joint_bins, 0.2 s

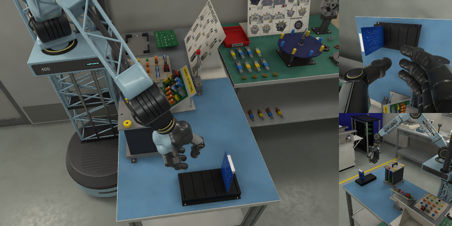R joints -24 40 10 93 18 38 110, 678 472 234, 0 36 -93, -3 -93 -36, 15, tips 0 -20 176, 30 18 178, 0 18 178, -30 18 178. Torso joints 628. Base. Camera 1102 378 928, -66 7 -75, 14 99 -4

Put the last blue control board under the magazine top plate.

112 143 130 92 86 156 176 26 128 128 128 128 128 128 128 128 128 128 128 128 129 128 128 128
